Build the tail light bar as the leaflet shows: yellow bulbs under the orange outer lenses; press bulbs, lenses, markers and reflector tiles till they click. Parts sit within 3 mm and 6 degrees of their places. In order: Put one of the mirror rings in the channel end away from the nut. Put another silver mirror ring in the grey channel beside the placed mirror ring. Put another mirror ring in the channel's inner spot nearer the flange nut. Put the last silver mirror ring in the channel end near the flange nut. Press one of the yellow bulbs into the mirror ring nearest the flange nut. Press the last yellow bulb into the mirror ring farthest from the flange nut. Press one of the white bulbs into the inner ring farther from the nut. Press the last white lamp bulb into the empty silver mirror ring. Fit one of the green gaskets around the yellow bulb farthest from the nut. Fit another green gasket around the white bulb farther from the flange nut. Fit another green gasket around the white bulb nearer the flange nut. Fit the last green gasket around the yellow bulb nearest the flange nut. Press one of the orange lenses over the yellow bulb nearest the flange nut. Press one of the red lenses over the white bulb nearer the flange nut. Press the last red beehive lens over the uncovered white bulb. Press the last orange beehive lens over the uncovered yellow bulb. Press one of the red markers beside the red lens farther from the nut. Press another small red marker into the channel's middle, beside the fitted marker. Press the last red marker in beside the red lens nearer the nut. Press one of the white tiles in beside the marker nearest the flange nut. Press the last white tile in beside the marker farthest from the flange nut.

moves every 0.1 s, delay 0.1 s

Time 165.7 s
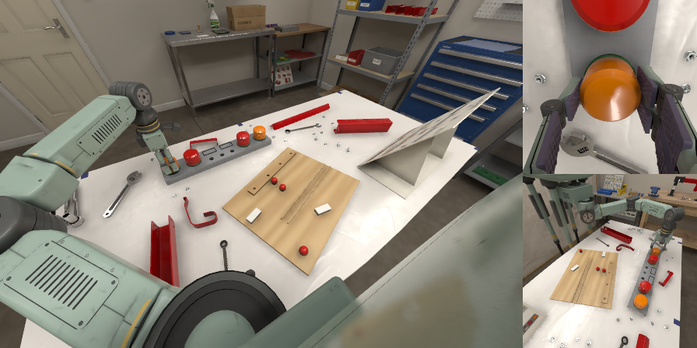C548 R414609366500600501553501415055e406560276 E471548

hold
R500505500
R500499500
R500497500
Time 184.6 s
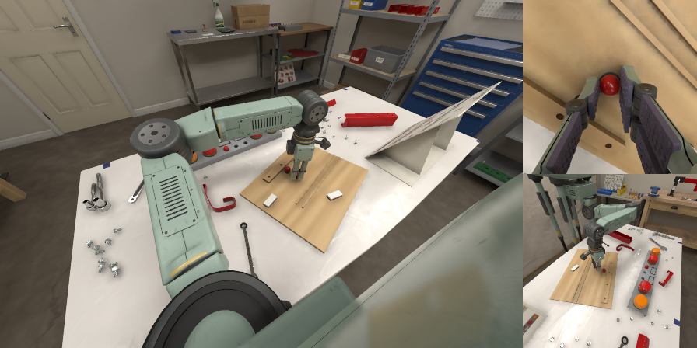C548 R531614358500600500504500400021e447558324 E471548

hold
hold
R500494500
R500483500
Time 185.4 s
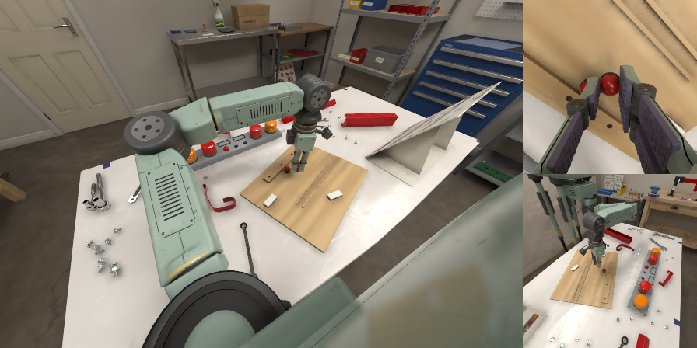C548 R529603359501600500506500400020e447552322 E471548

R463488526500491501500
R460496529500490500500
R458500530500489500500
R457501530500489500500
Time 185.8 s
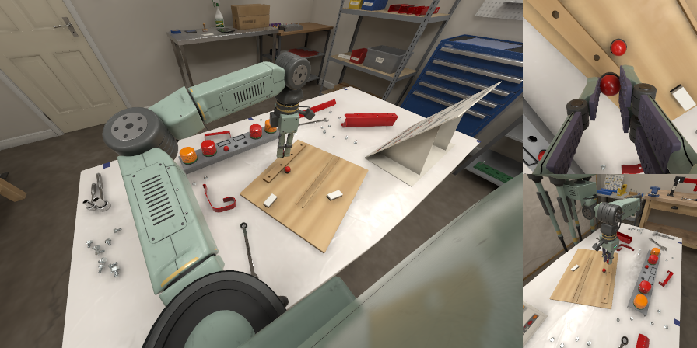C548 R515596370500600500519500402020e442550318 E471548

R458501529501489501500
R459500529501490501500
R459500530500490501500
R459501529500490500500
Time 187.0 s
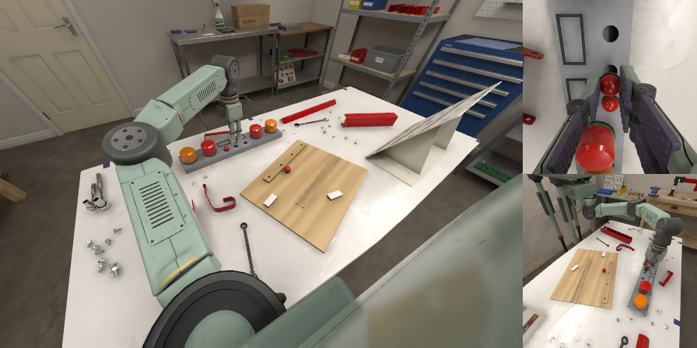C548 R471605401500600500553500415020e438557317 E471548

hold
hold
hold
R500503500
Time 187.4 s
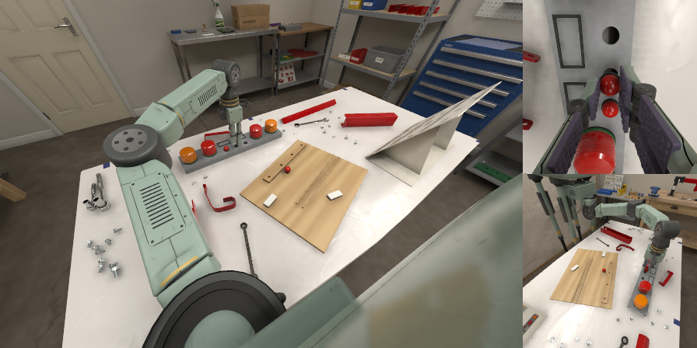C548 R471607401500600500553500415020e438558317 E471548

R500506500
R500507500
R500506500
R500505500
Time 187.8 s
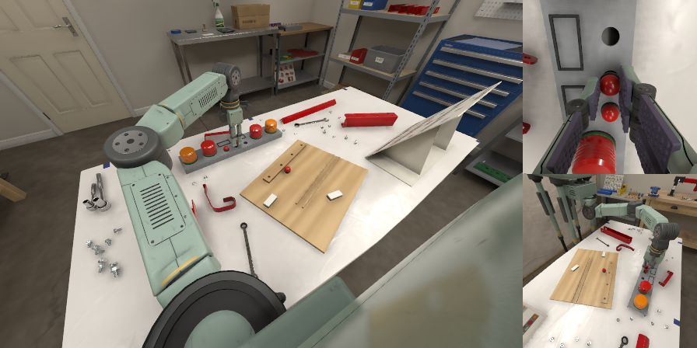C548 R471609401500600500553500415020e438559317 E471548

R500504500
hold
R500501500
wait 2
R500505500
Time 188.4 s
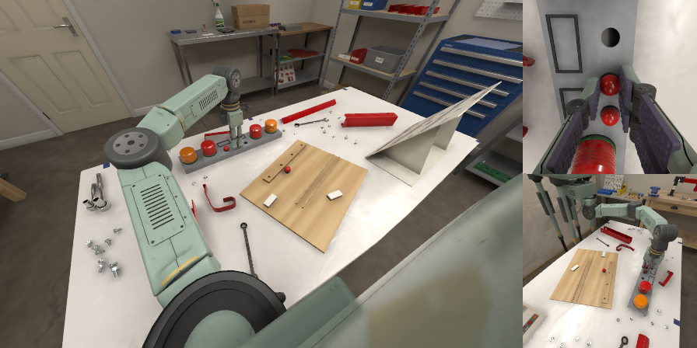C548 R471611401500600500553500415020e437559317 E471548

R500509500
R500509500
R500509500
hold
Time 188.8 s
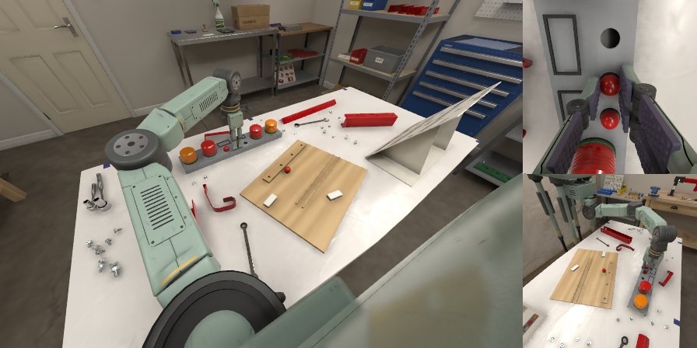C548 R471612401500600501553501415020e437560318 E471548

hold
R500504500
R500499500
R500498500
hold
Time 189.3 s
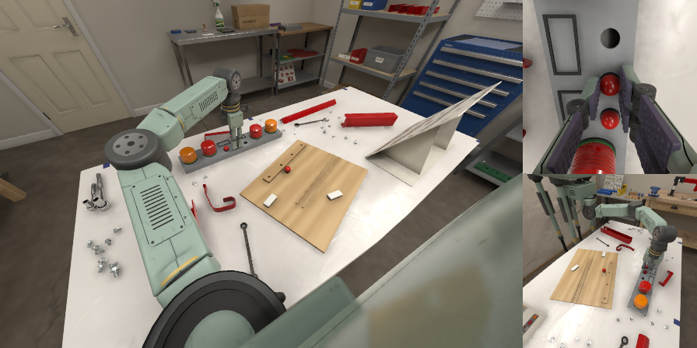C548 R471612401500600500553500415020e437560317 E471548

hold
R500498500500500500517
hold
hold
R500500500
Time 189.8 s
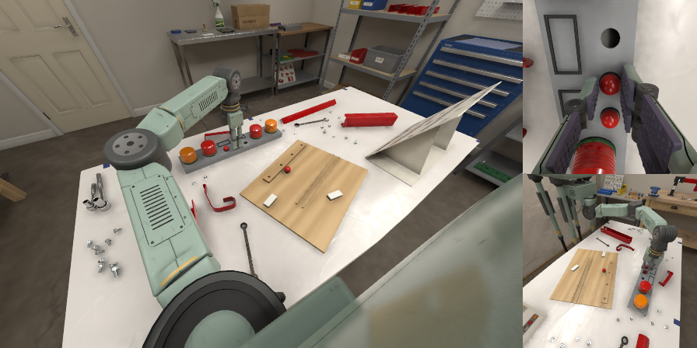C548 R471612401500600501553501415026e437560317 E471548

hold
hold
R500494500
R500484500
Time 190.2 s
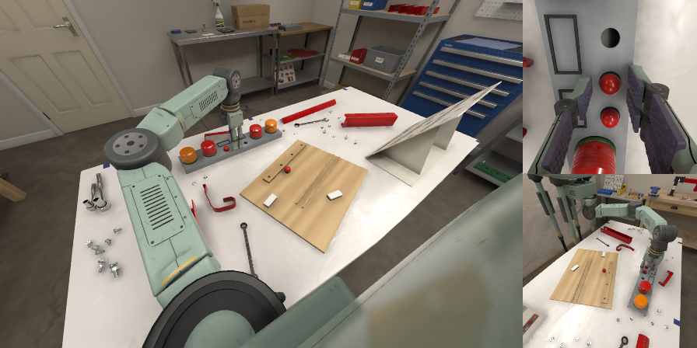C548 R471612401500600500553501415037e437560317 E471548

R505475496
R515472490
R526477483
R535489477
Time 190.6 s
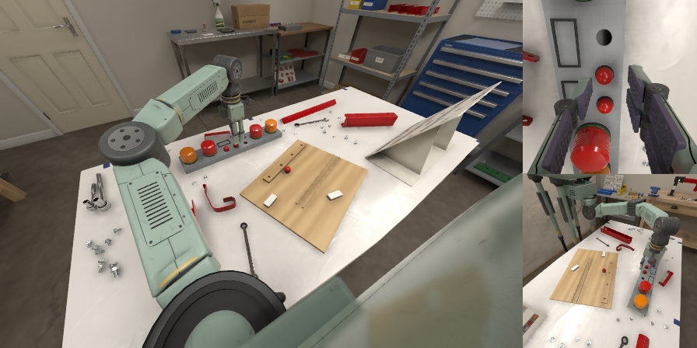C548 R474602399500600501553501415037e438555317 E471548

R540498474
R543501472
R542500472
R542500472e505501504
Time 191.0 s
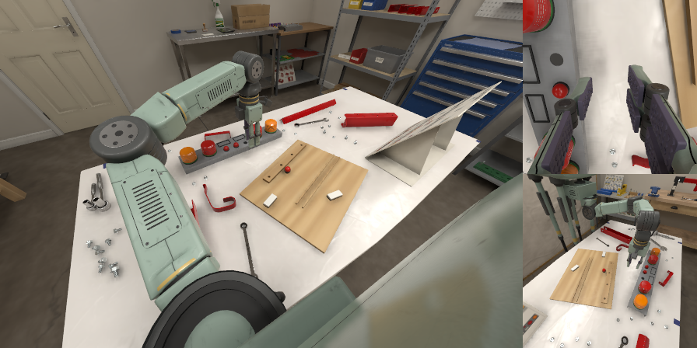C548 R491600388499600501553501415037e438552316 E471548

R542500472e508500506
R543500472
R539499475
R534500478
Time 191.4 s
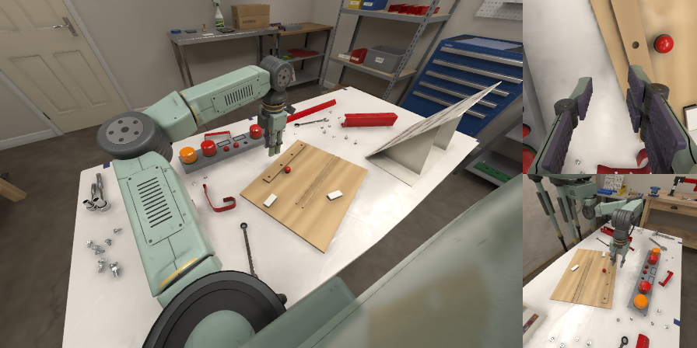C548 R510600375499600501553501415037e441551318 E471548

R528502482
R521502486
R513502491
R506501496
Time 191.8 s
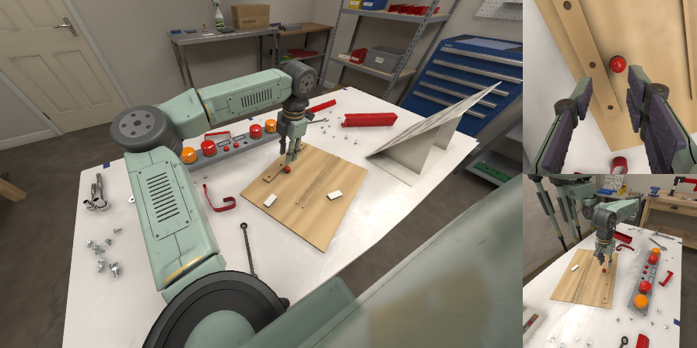C548 R522600367499600501553501415037e446549320 E471548

hold
hold
hold
R499511500
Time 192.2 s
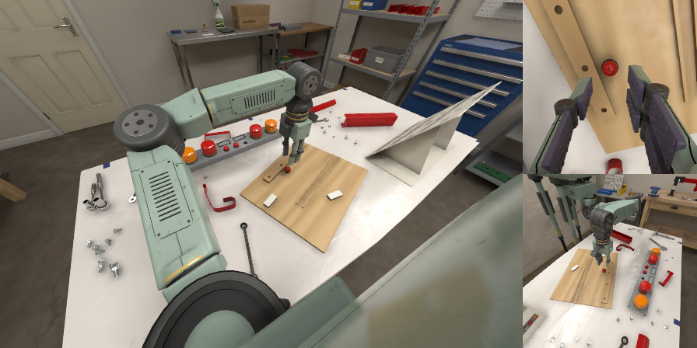C548 R524600366500600500553500415037e446549321 E471548

R500523500
R500527500
R500523500
R501518500
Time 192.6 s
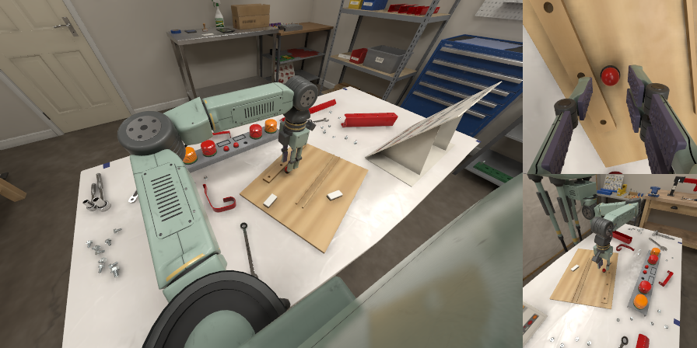C548 R524609366500600500553500415037e445553321 E471548

R500513500
R500507500
hold
hold
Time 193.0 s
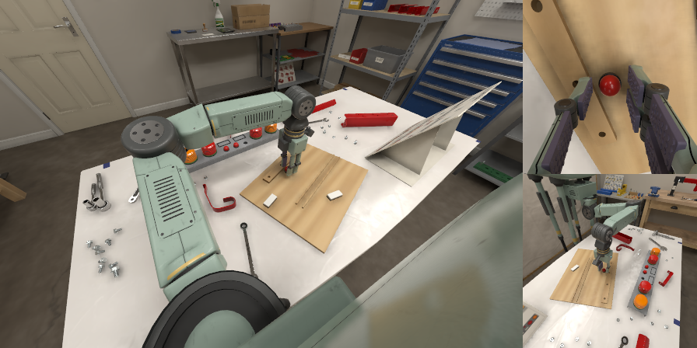C548 R524614366500600500553500415037e445556322 E471548

R500500500500500500463
hold
hold
hold
hold
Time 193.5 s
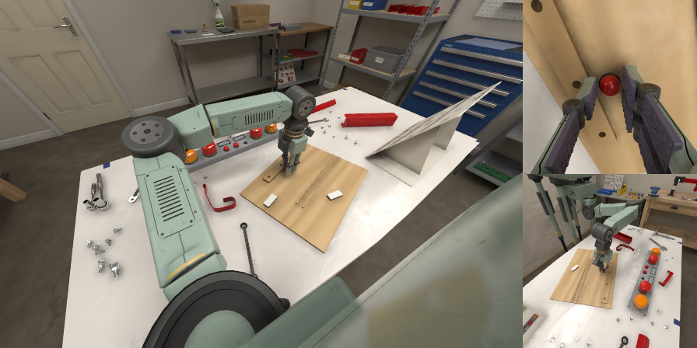C548 R524614366500600500553500415022e445556322 E471548

hold
hold
hold
R500498500
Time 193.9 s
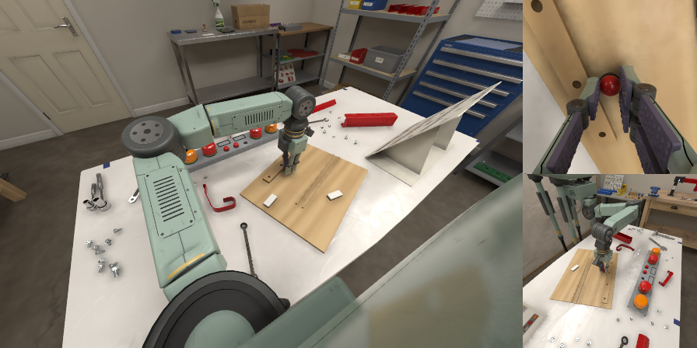C548 R524614366500600500553500415020e445556322 E471548

R500489500
R499478501
R496468503
R492463508
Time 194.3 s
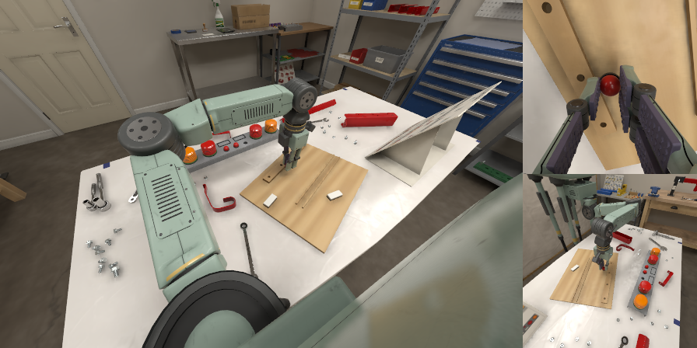C548 R523608366500600500553500415019e445553321 E471548

R482468517
R472481526
R466492532
R464498535
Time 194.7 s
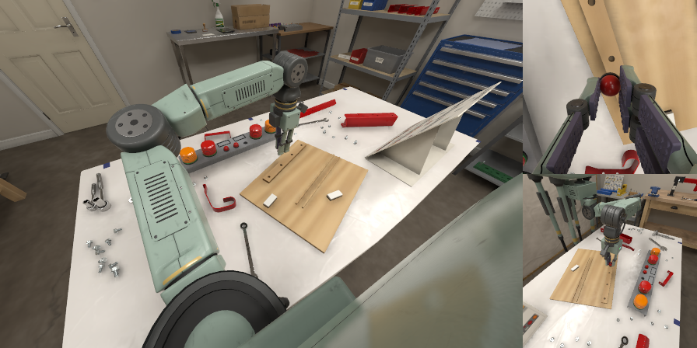C548 R514596375500600500553500415019e445548319 E471548

R464500535
R465500534
R464501534
R464502534
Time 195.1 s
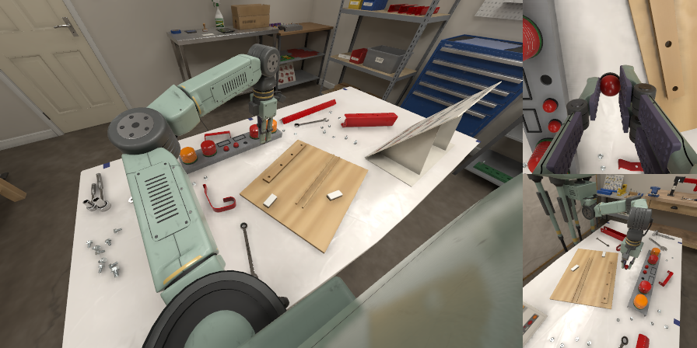C548 R498595390500600500553500415019e444550319 E471548

R465503534
R467505533
R475515525
R486523515
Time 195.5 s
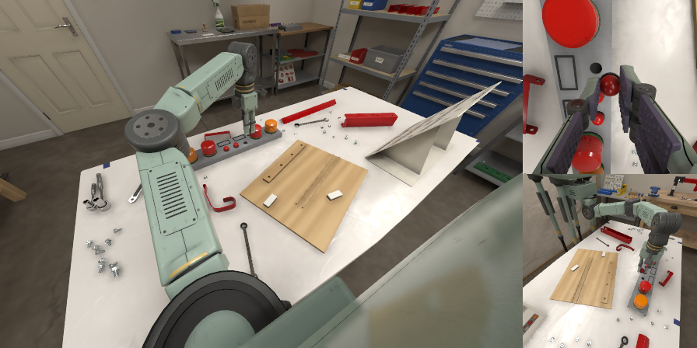C548 R483597404500600499553499415019e448553322 E471548

R493525507
R498520502500500500500
R500512500
hold
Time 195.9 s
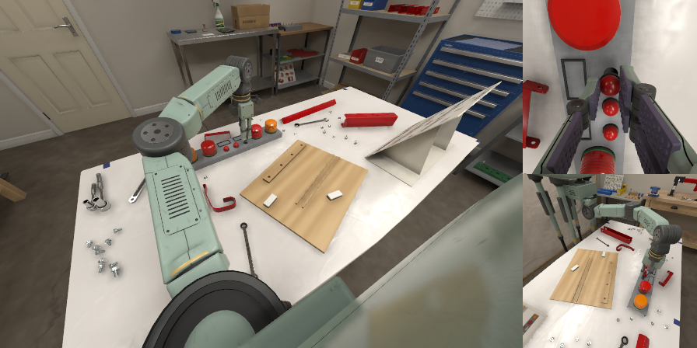C548 R481607407500600500553500415019e448557324 E471548

hold
hold
R500503500
R500506499
R500507499
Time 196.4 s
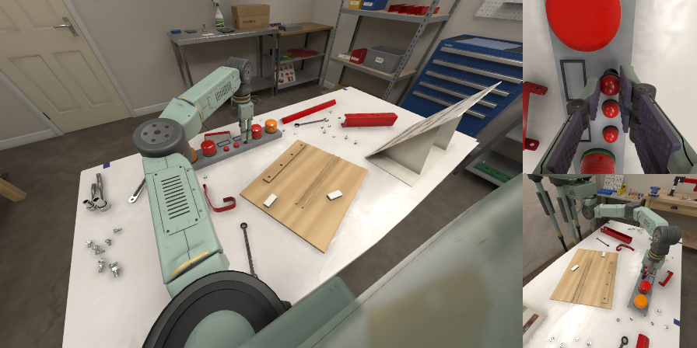C548 R481607407500600500553500415019e448558324 E471548

R500505500
R501504501
R501504500
R500503500
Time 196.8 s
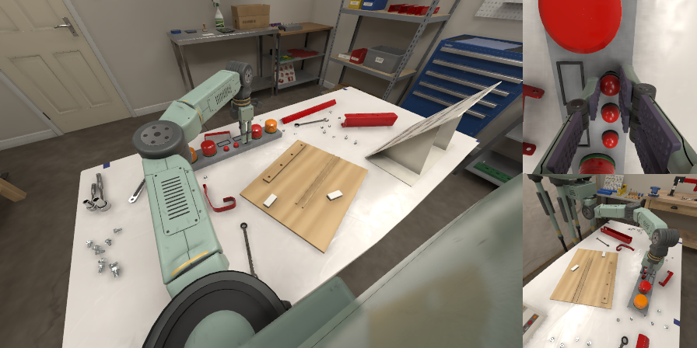C548 R481610407500600500553500415019e447559324 E471548

hold
hold
hold
R500505500
R500509500
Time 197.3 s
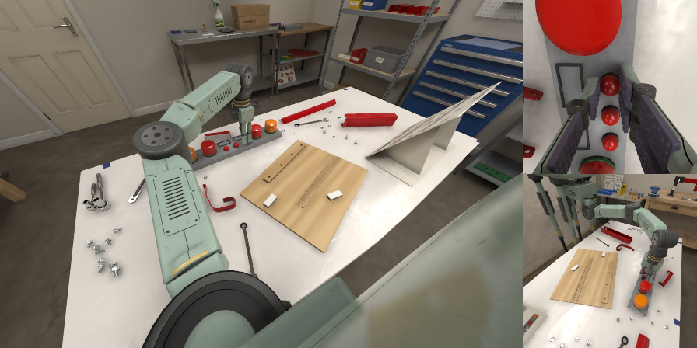C548 R481611407500600500553500415019e447560324 E471548

R500509500
R500508500
hold
hold
